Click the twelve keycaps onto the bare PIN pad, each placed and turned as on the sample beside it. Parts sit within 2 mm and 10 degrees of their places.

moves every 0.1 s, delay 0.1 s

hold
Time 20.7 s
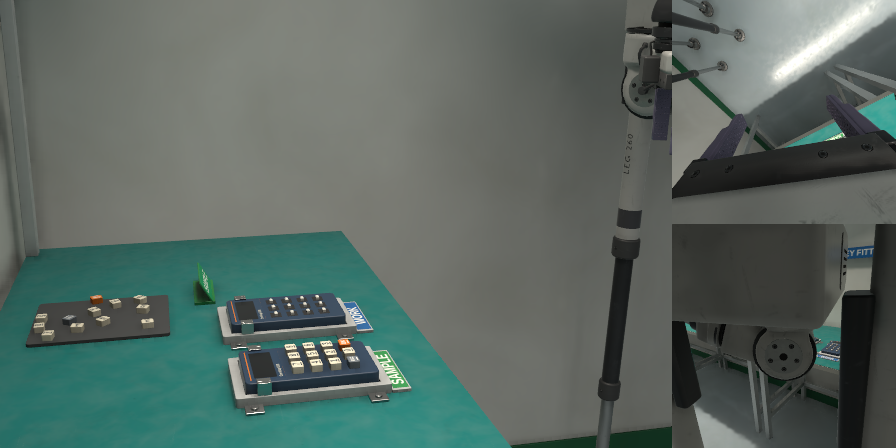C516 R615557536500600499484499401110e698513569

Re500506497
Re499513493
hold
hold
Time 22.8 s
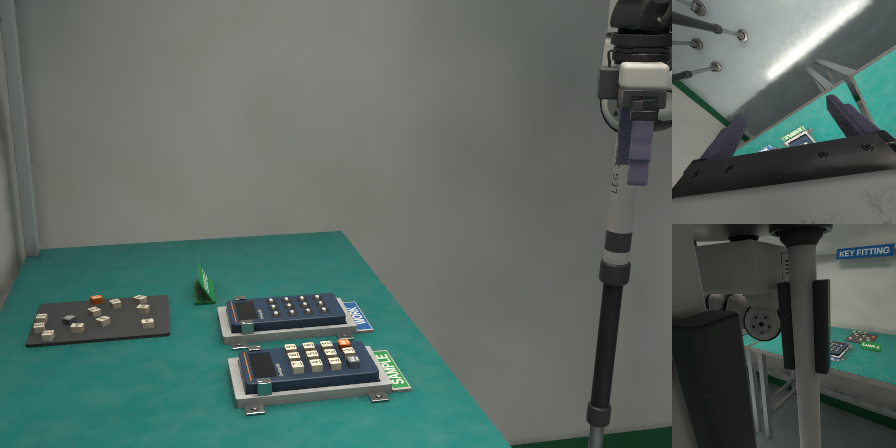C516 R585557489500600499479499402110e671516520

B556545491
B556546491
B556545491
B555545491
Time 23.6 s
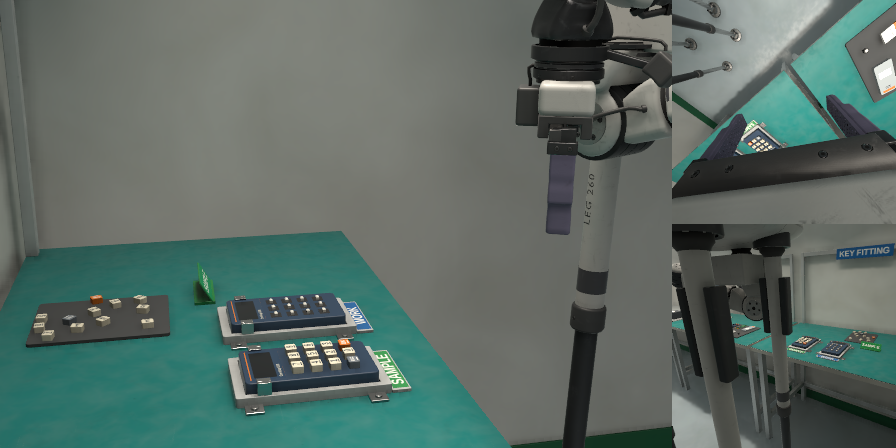C516 R552557442500600499474500403110e639516467

B545536493
B542533494
B538530494
B533527495
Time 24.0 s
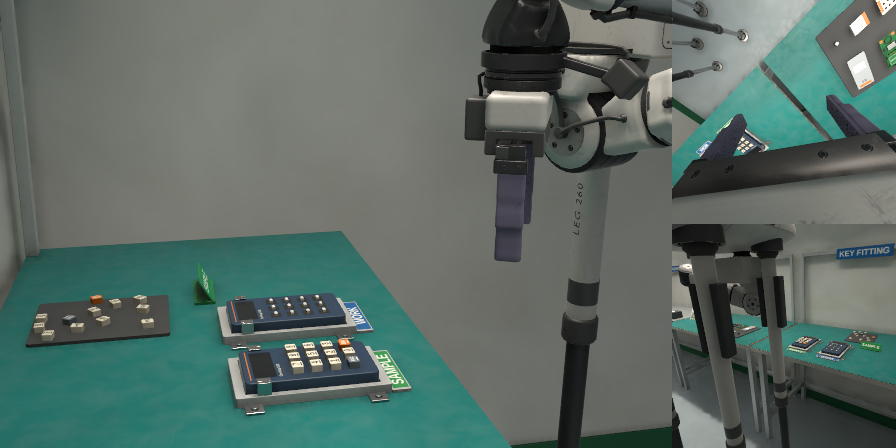C516 R537557423500600499473500404110e625516446

B528524495
B524520496
B519516497
B514511498
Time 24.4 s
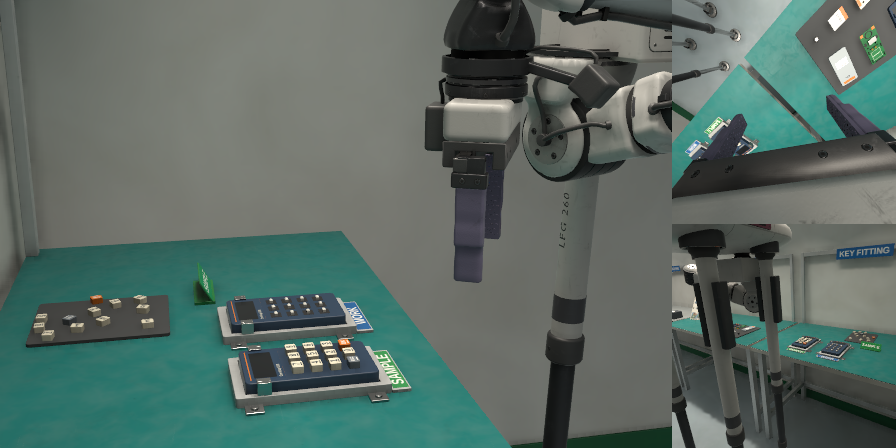C516 R528557411500600500471500404110e615516433

B509507499
hold
hold
hold
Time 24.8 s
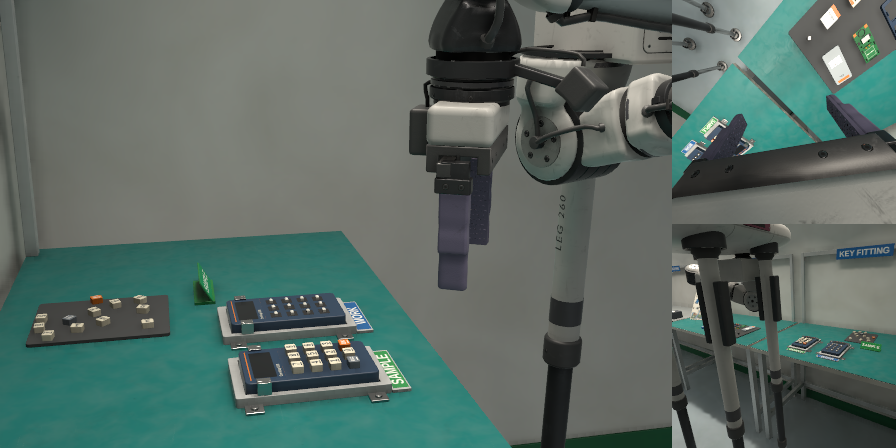C516 R526557408500600500471500404110e612516428

hold
hold
hold
R498500502501501500500
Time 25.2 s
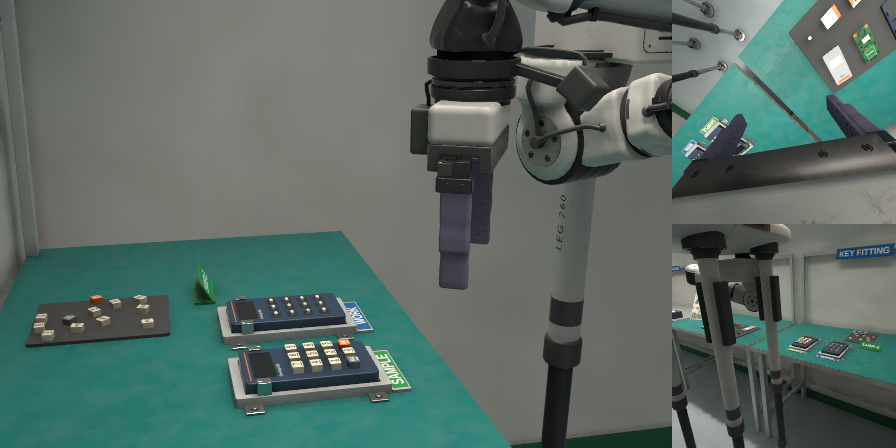C516 R526557408500600499471499404110e612516428

R493501505502502502500
R485503511504504504500e494502496
R477505518507506505500e490500495
R469505525510508507500e485501492
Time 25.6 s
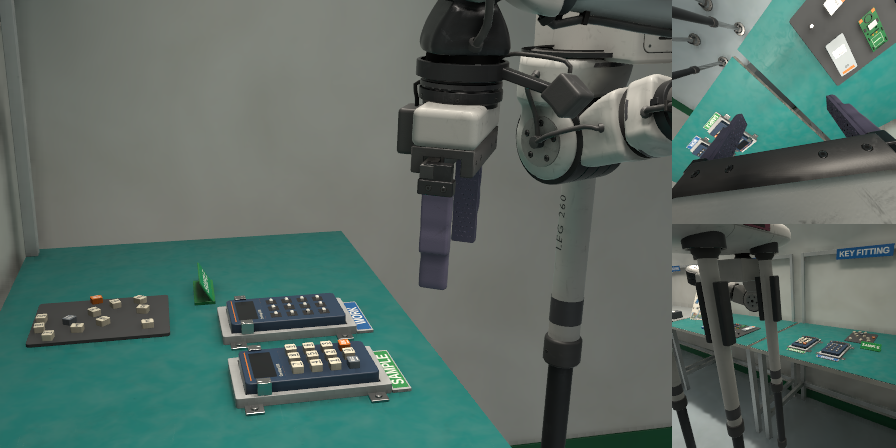C516 R522557412497600504467502406110e611517427

R462504532513510509500e482503490
R457503540515511511500e478504489
R452501548518511512500e474506488
R448498556521512513500e470506487
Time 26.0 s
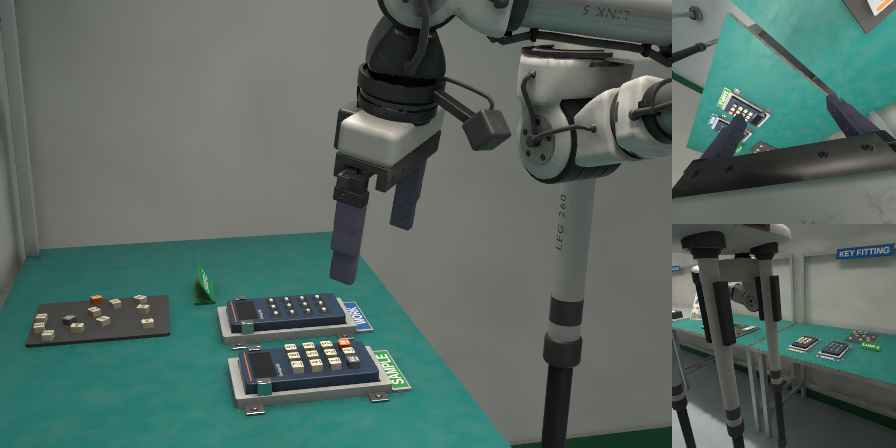C516 R505559426486596524453514413110e604518424

R446493562523512514500e466507487
R445487568525511515500e463507488
R445481573528509514500e459508489
R446476576530507513500e455509491
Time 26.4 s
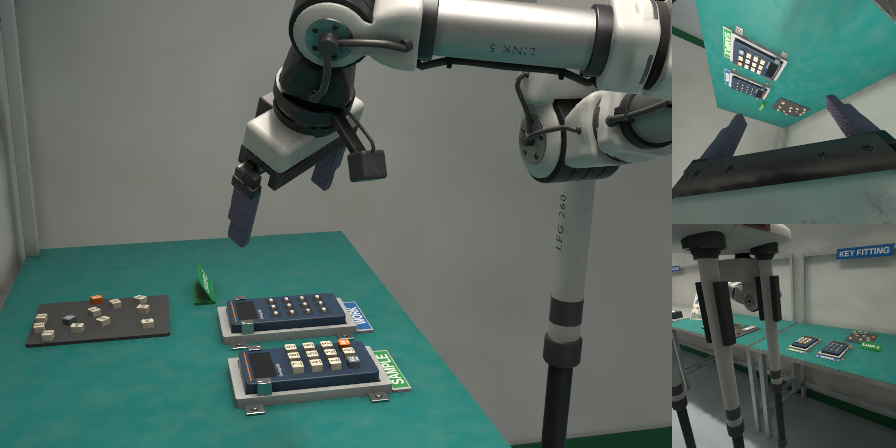C516 R483555453475578557435530430110e589520418

R446471577532505512500e453510493
R447468575533502510500e450510496
R447466572533499506500e447510499
R446468568532495502500e446511502
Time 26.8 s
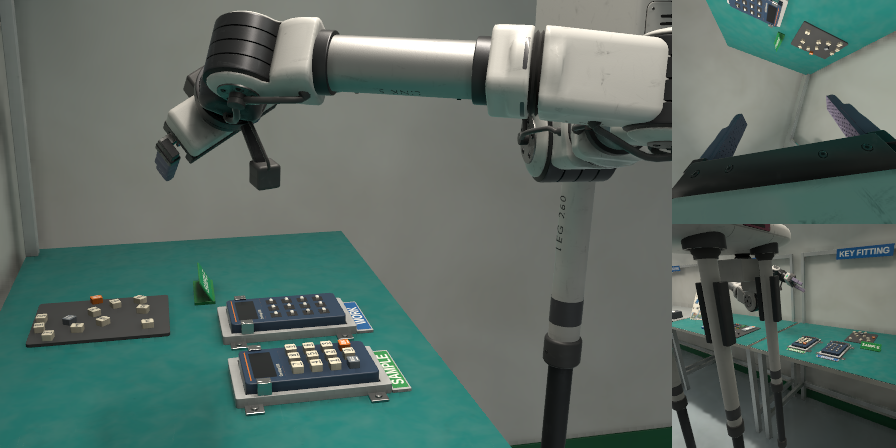C516 R461544484470541586425546452110e569523416

R444473564531492498500e444512506
R443482561528490494500e442512511
R441493558525488490500e442511516
R439506555520484486500e442510521
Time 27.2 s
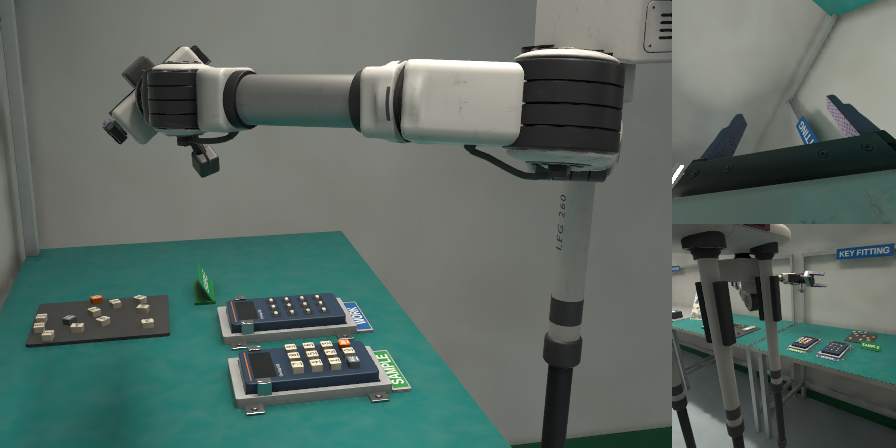C516 R438534511462505592432566468110e545527418

R439522552512481483500e445508525
R443536548504480482500e449506528
R450547540496480483500
R458553531488481484500
